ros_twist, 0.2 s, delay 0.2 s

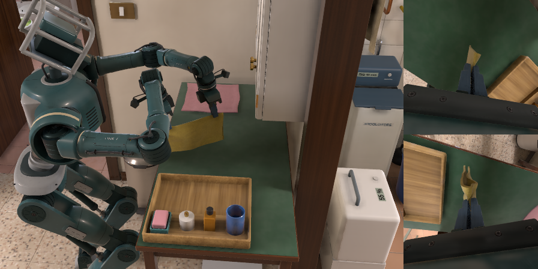R 387 -34 200, 20 5 -98, -26 97 -1, 4. L 567 17 204, 20 5 -98, 25 -97 0, 4. Base. Camera 363 -1360 1116, 9 80 -59, 99 -12 -2

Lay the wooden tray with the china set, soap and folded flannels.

right_twist: {linear: {x: 0.000, y: 0.000, z: 0.000}, angular: {x: 0.00, y: 0.00, z: 0.00}}
right_gripper: {position: 0.000}
left_twist: {linear: {x: 0.000, y: 0.000, z: 0.000}, angular: {x: 0.00, y: 0.00, z: 0.00}}
left_gripper: {position: 0.001}
cmd_vel: {linear: {x: 0.082, y: 0.000}, angular: {z: -0.57}}
